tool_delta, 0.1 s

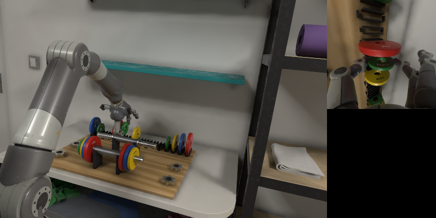R -171 430 1239, 17 85 51, 26 -53 81, 64, tips 0 -45 176, 30 103 172, 0 43 178, -30 94 176. Base. Camera 522, 2 24 97, 100 -9 0

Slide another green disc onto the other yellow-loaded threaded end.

R477493465502500500485t500533490i500494503m500450481r500500500 B500500500
